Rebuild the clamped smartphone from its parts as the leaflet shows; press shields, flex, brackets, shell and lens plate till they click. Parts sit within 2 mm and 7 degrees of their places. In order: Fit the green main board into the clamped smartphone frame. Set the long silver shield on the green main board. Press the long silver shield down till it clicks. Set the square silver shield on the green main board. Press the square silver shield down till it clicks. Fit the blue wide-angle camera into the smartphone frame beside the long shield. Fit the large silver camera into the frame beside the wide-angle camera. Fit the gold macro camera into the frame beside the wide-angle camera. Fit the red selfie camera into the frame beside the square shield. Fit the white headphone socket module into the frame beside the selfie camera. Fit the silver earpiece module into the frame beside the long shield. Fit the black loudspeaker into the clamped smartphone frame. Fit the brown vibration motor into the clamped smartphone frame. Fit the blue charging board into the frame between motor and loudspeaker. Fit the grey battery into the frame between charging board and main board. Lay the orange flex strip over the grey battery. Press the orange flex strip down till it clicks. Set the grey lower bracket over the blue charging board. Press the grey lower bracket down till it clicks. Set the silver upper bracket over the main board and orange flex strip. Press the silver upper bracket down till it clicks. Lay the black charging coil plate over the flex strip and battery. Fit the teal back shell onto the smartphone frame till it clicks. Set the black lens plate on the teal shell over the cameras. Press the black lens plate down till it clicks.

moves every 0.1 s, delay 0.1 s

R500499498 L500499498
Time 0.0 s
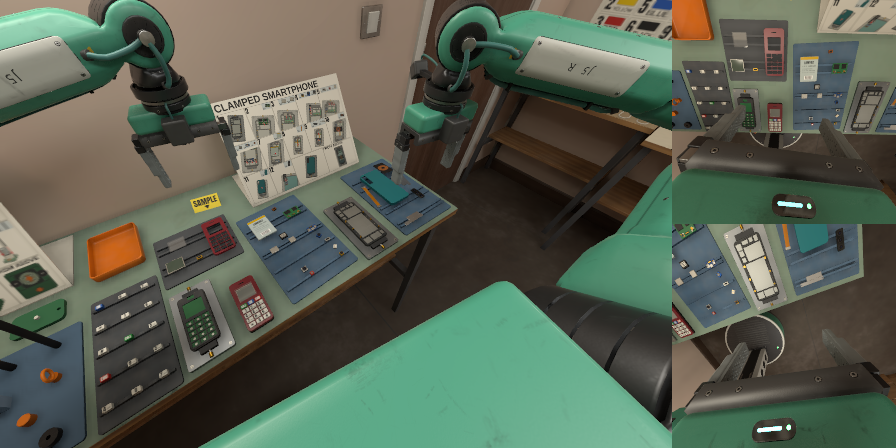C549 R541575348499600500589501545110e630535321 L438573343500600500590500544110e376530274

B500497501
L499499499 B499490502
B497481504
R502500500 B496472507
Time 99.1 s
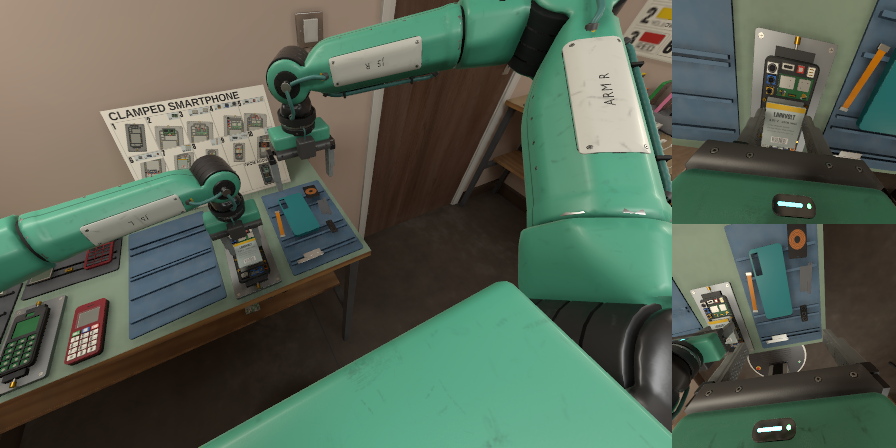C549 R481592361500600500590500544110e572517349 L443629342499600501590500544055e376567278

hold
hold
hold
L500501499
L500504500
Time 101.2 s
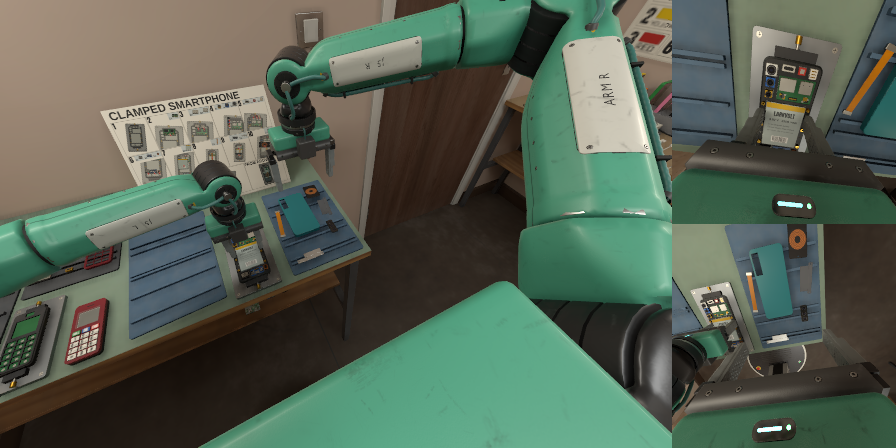C549 R481592361500600500590500544110e573517349 L443630343500600501590500544058e376568278

R489519502501501500460 L480471491
R480533505501503501460 L465466485
R473543506502504501460e468518511 L455460480
R470548507502505501460e463521511 L451455478
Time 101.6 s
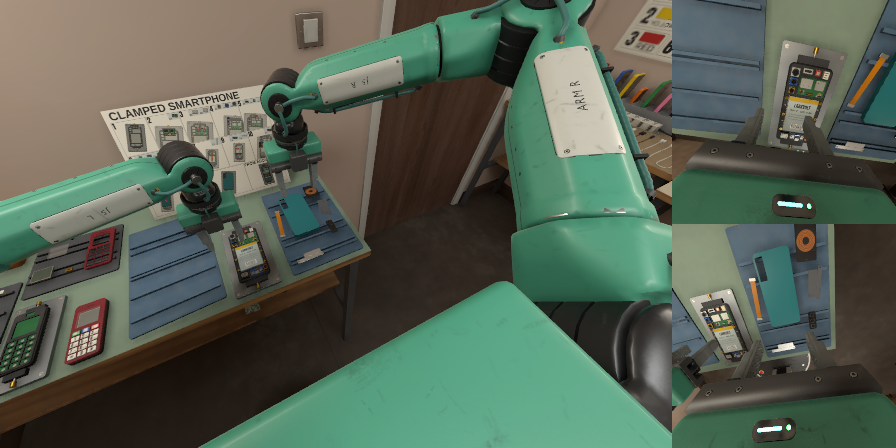C549 R475603363499600501591500541054e567521351 L433618338500600501590500544058e370563272

R470549507502505502474e463526510 L450453478
R472549507502505502500e465527508 L451454479
R475542507502504502500 L458460481
R482533505502502502500 L469470485
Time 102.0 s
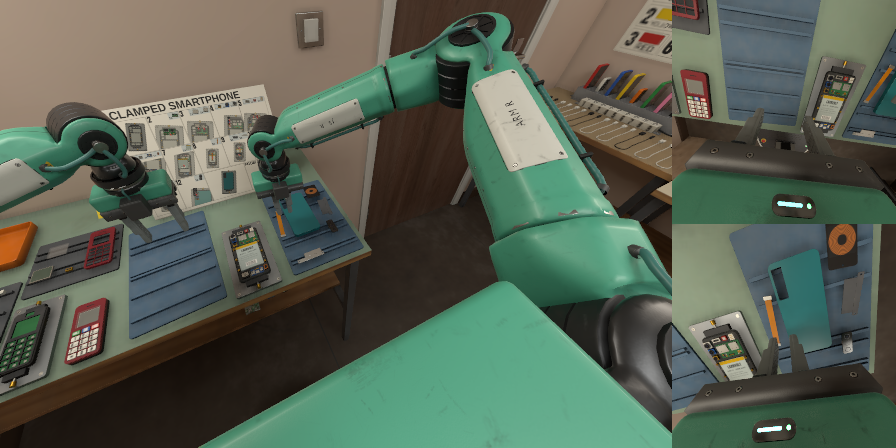C549 R463624366498600503594501534017e552531356 L412598329500600501590499544058e357553256

R491522502 L485484492
R498511500
R502503500 L501499500
hold
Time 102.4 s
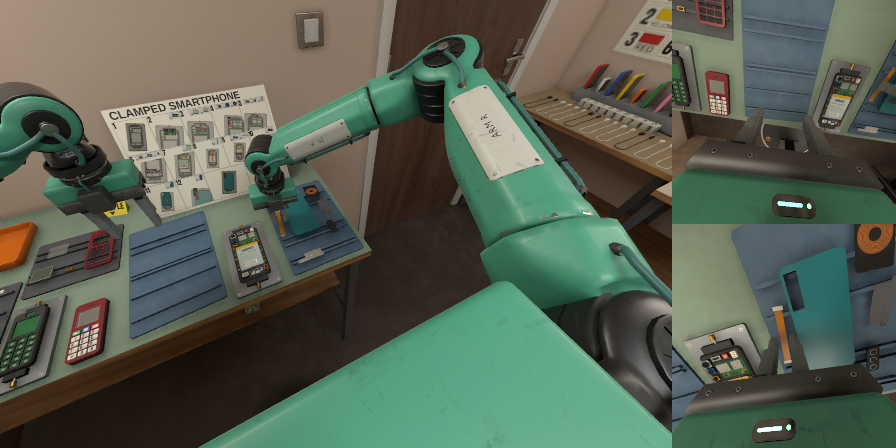C549 R459633367497600504594502533017e546537357 L405592326500600501590499544058e354550249

hold
R500499499500501500500
hold
hold
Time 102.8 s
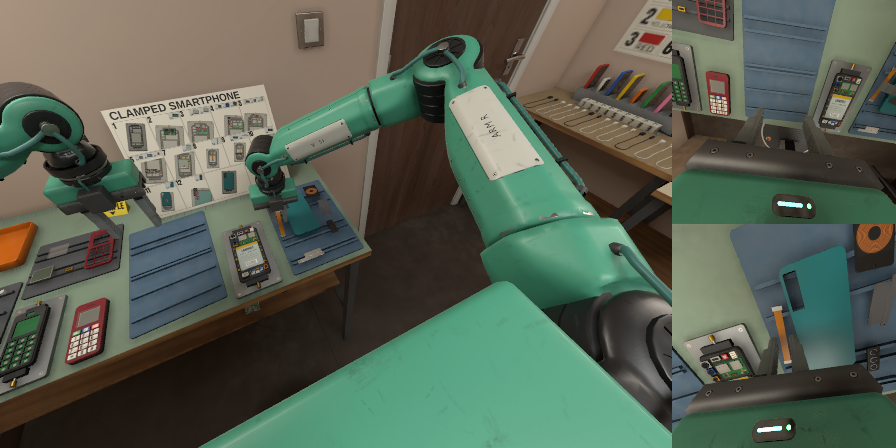C549 R459633367497600504595502532017e546537357 L405592326500600501590500544058e354550249

hold
hold
L502499499
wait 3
R500503500
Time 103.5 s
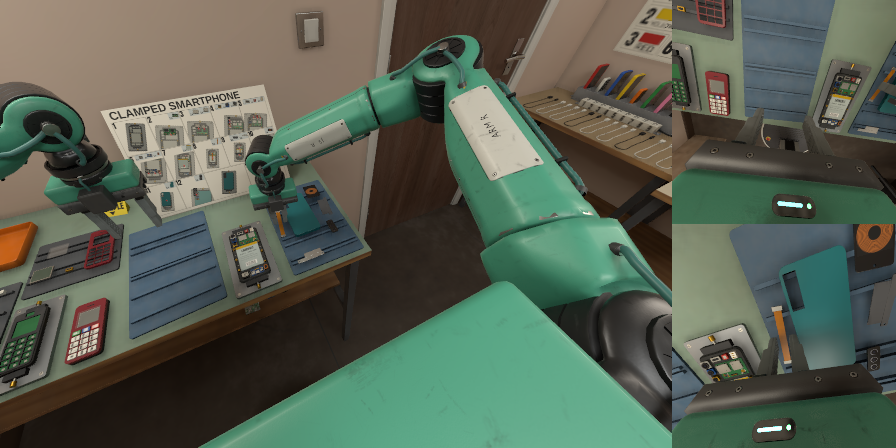C549 R459633367497600504595502532017e546537357 L406592326500600501590500544058e354550250

R500507500
R500507499
R500504499500500501500
R500502499
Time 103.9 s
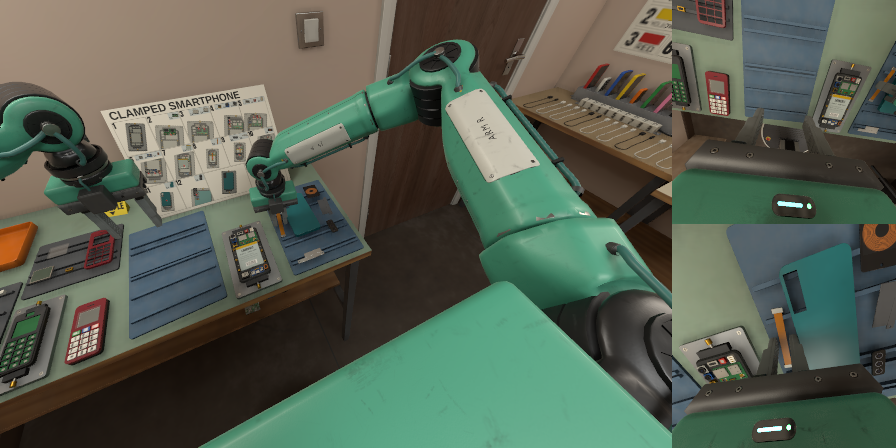C549 R459636367497600504595502532017e545539357 L406592326500600501590500544058e354550250

hold
R501500499
R501500499500500500490
hold
hold
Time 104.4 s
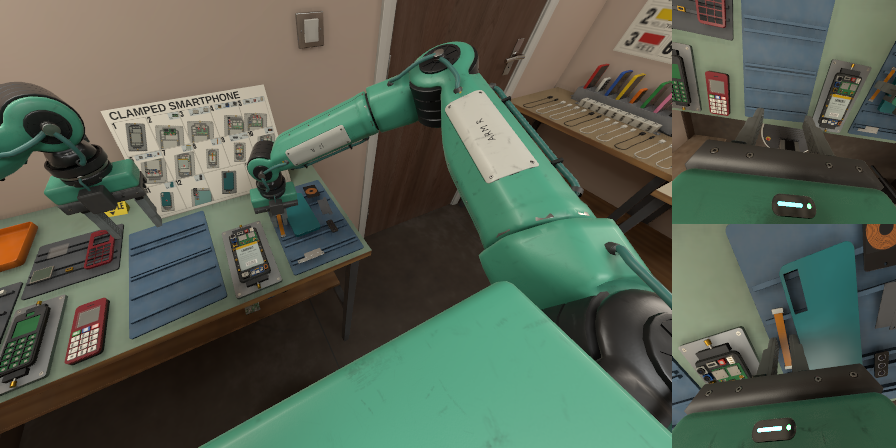C549 R458636367496600504595503532014e545539357 L406592326500600501590500544058e354550250

hold
hold
hold
R501486499
R500474497
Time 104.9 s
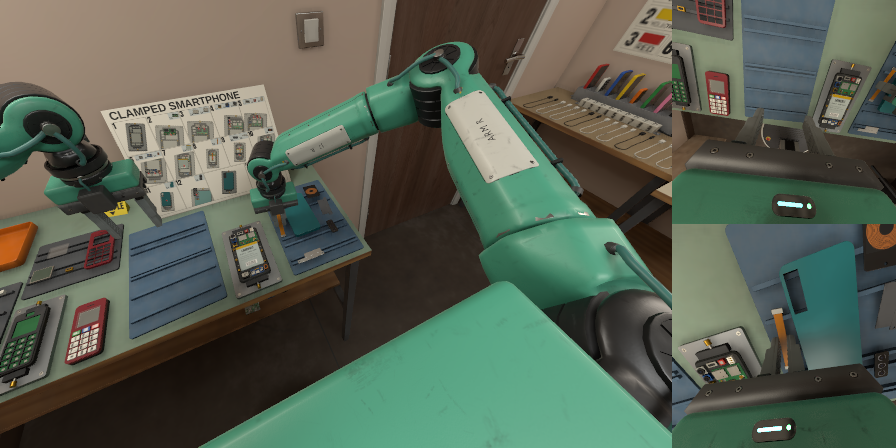C549 R459634367496600504595502532010e546538357 L406592326500600501590500544058e354550249

R493473483500498500500e494484496
R485481467499496499500
R479489455498494498500
R476497448498493498500
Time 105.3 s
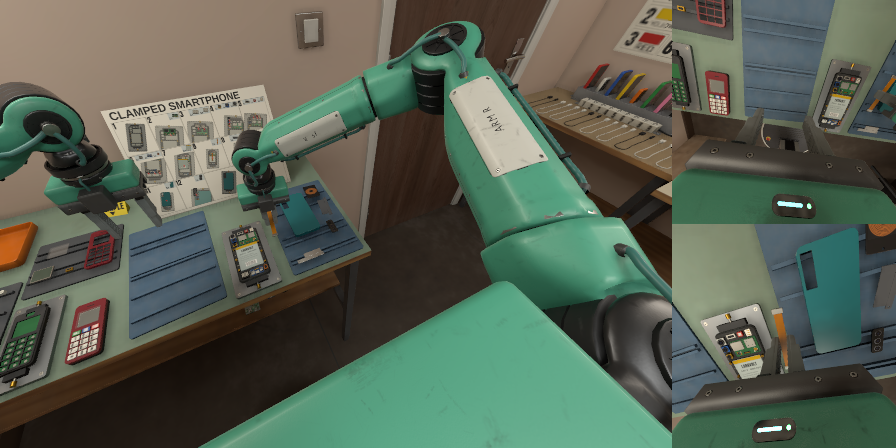C549 R454626357497600503593502536010e543533356 L406592326500600501590500544058e354550250

R479506452498494499500
R484513460498495499500e473507496
R491513477e481507497
R497509492e491506499
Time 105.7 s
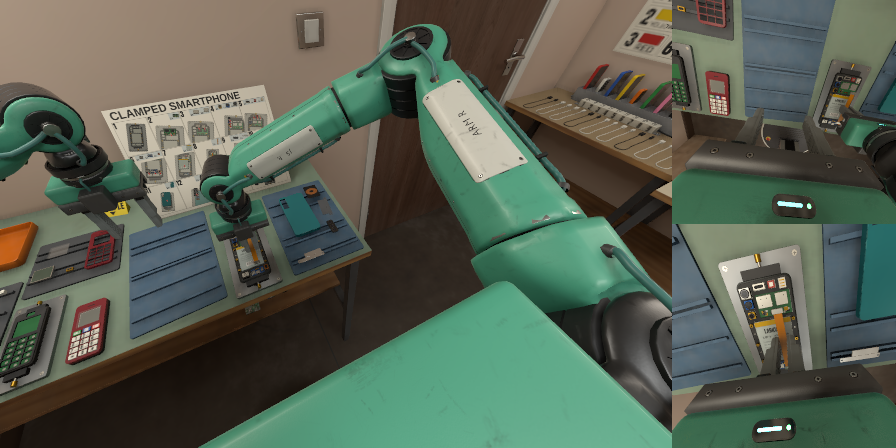C549 R446630338499600500590501544010e531534353 L406593327500600501590500544058e354550250

R501504500
R502500500499499501500
hold
R501499499500500500500
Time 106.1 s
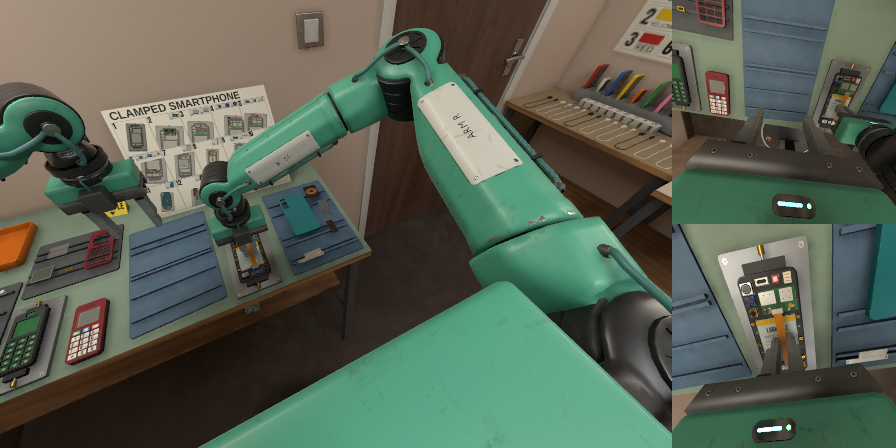C549 R445631337498600499590502544010e529535353 L406592326500600501590500544058e354550250

hold
R501500500
R502501499
R502502499
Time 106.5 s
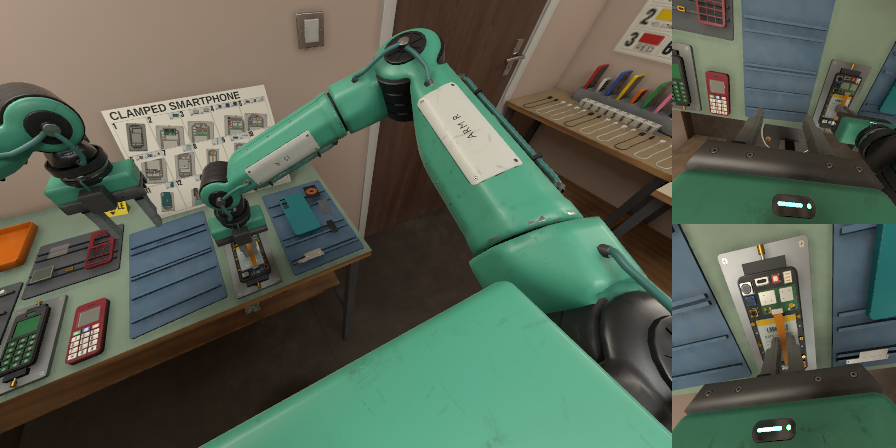C549 R446632338499600499590501544010e529535353 L406592326500600501590500544058e354550250

R502502499
R501502499
hold
R501500499
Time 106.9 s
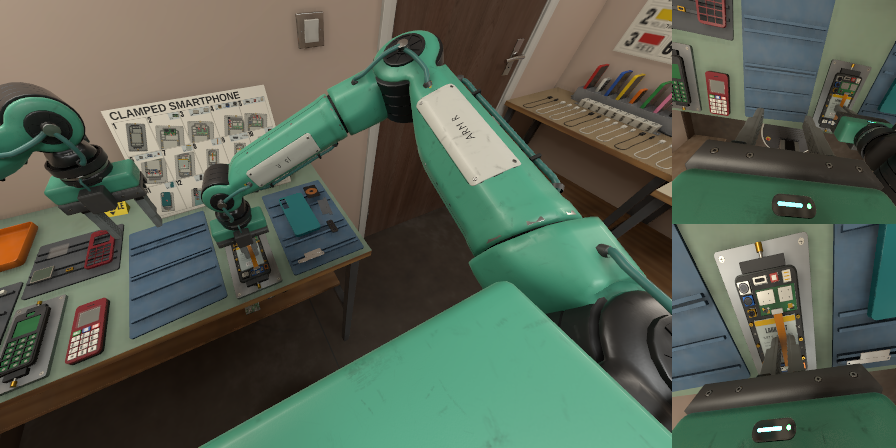C549 R446633337499600499590502544010e529535353 L406592327500600501590500544058e354550250

hold
R501501499
hold
hold
R501499499
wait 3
R501499500500500500503
hold
R501498499
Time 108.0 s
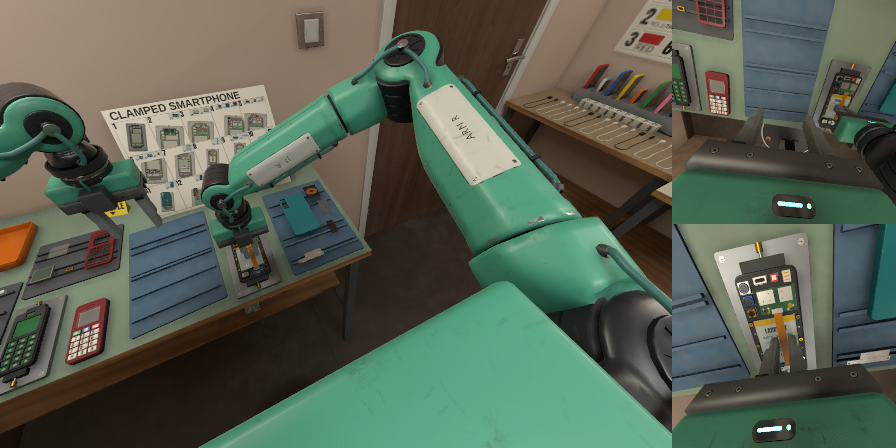C549 R446633337499600499590501544013e529535353 L406592326500600501590500544058e354550250

R501495499
R501493499
hold
R501498500
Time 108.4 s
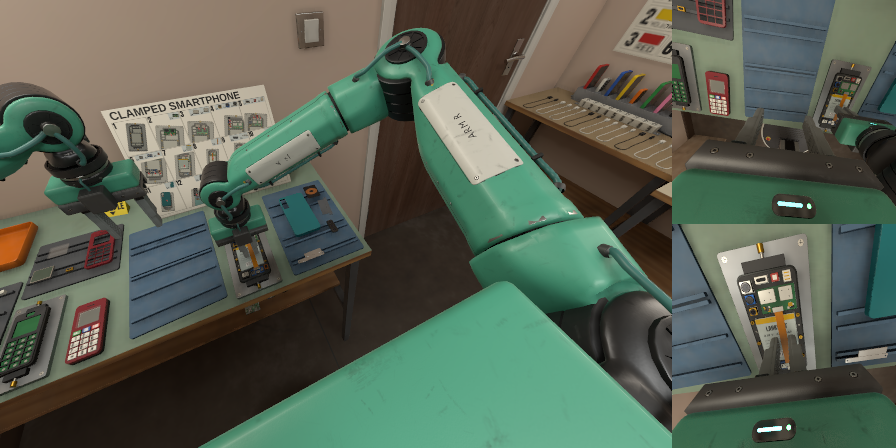C549 R446631337499600499590501544013e530535353 L406592326500600501590500544058e354550250

R501499500500500500487
hold
hold
R501501499
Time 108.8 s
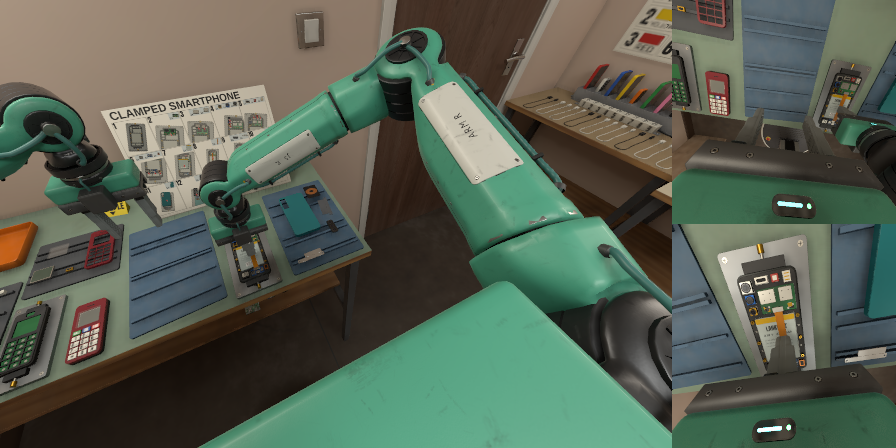C549 R446631337499600499590501544000e530535353 L406592326500600501590500544058e354550250

R501504499
R501506500
R501506500
R501507500
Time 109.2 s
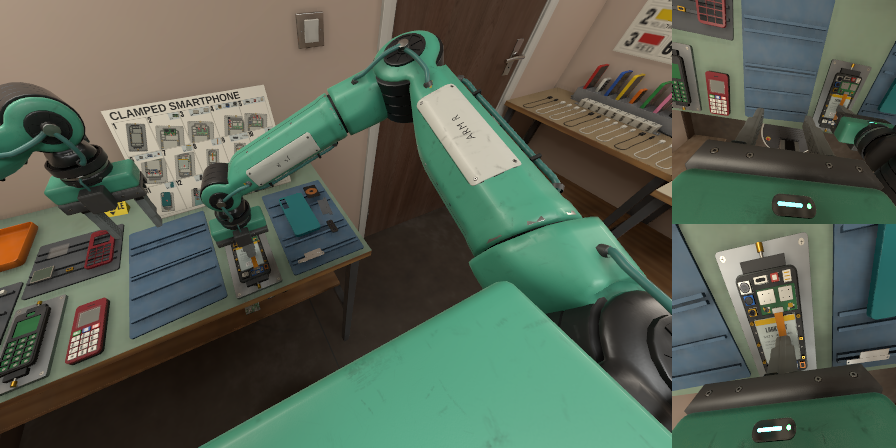C549 R446632338499600499590501544000e529536354 L406592327500600501590500544058e354550250

R501509500
R501509500
R501508500
R501504500
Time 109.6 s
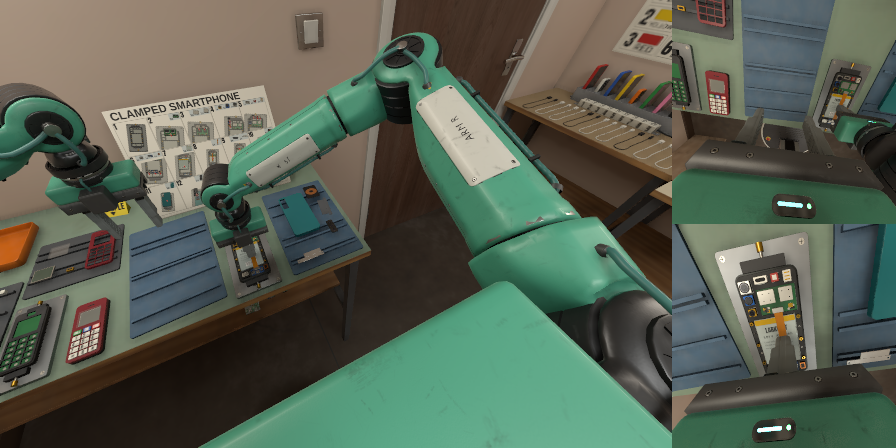C549 R445633338499600499590501544000e529536354 L405592327500600501590500544058e354550250

R501500499
R501498499
hold
hold
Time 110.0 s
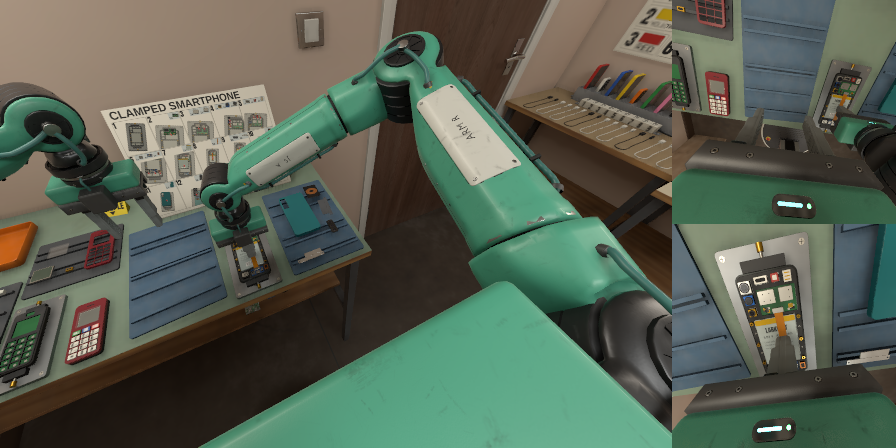C549 R446632337499600499590501544000e529536353 L406593327500600501590500544058e354550250

hold
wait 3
R502500500
hold
hold
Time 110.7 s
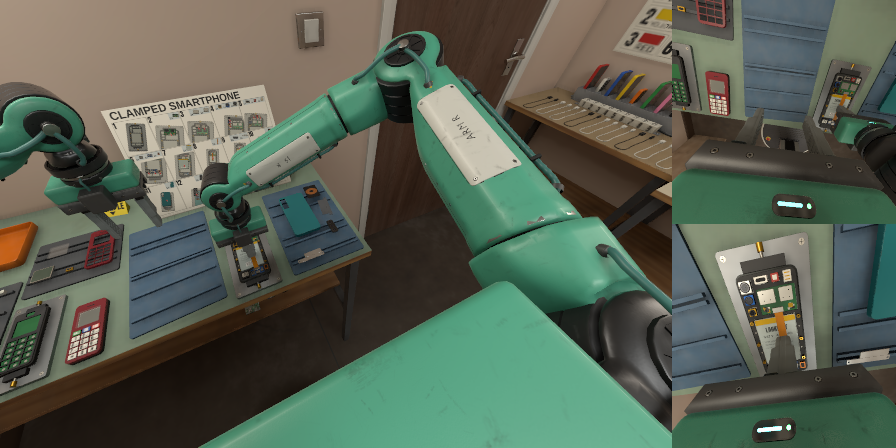C549 R446632337499600499590501544000e530536353 L406592326500600501590500544058e354550250

hold
R501494500
R502490501500503501500
R508489507501515501500
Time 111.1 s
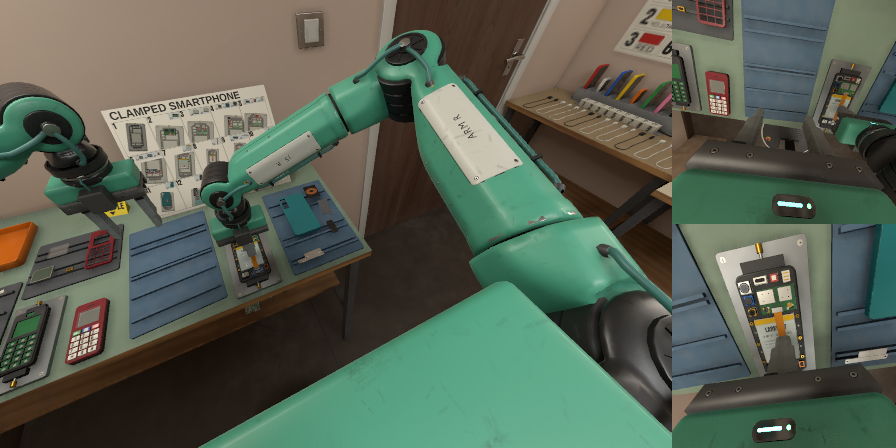C549 R446631338499600499590501544000e530535353 L406592326500600501590500544058e354550250

R516490514501529501536e514488500
R521491520501541501500e517486500
R524493523501548501500e521489501
R525495524501549502500e521491501
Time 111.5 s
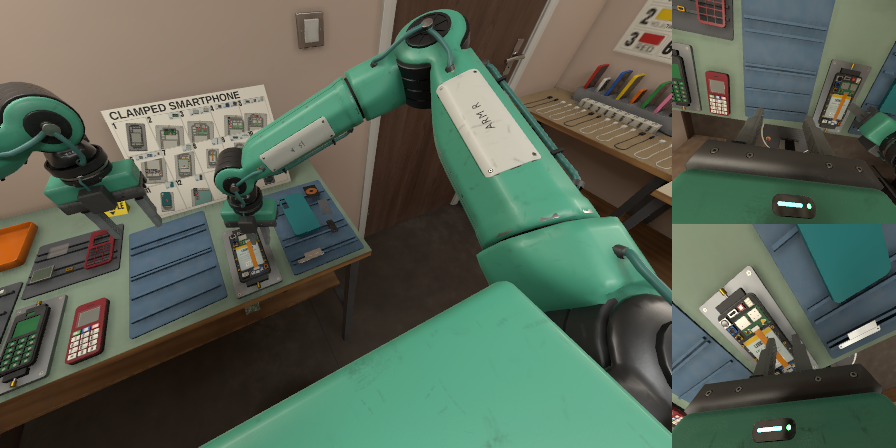C549 R453627345498600501600502496034e536530354 L406592326500600501590500544058e354550250

R525496525501550502500e521493501
R525497525501551502500e520493500
R524499524501550503500e524504503
R525499524501550503500e526508504
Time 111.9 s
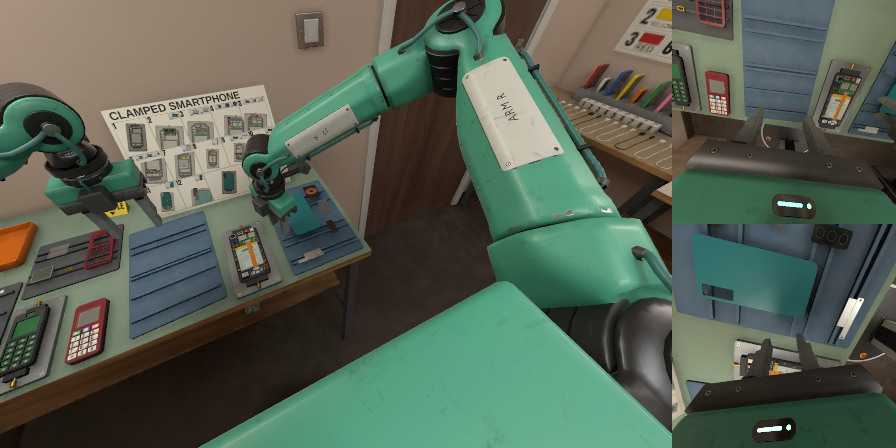C549 R463626356497600504569505427036e546525354 L406592326500600501590500544058e354550250

R526500525500550503500e528514505
R525501524501550504500e526512504
R524502524501549504500e523509502
R524502524500550504500e524514502
